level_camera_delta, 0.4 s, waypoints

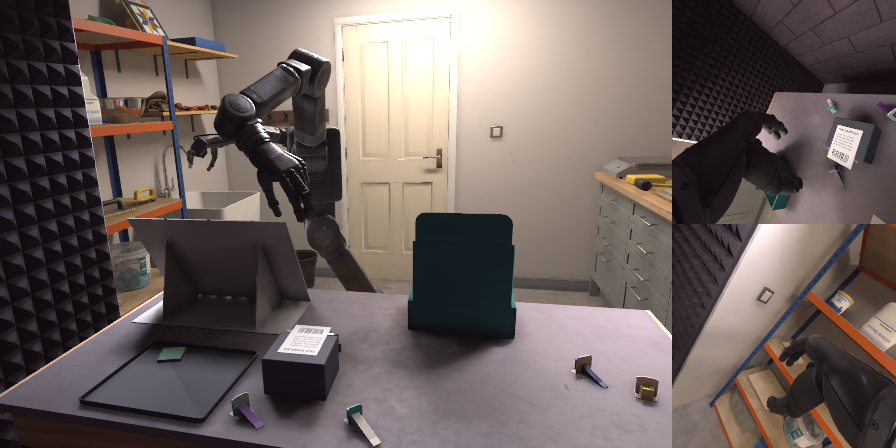R -563 210 1909, -39 91 -16, -84 -42 -35, 57, tips 15 10 124, 24 83 126, 7 83 125, -10 40 67, -21 39 59. L -98 196 886, 24 96 11, -66 8 74, 70, tips 15 -4 124, 24 -89 125, 7 -89 125, -10 -41 66, -21 -39 60. Base. Camera 1414, -1 24 97, 100 4 0

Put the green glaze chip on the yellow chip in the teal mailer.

R499501501500500500501t500500500i500500500m500500500r500500500l500500499 L499499501500500500501t500500500i500500500m500500500l500500500 B602511412
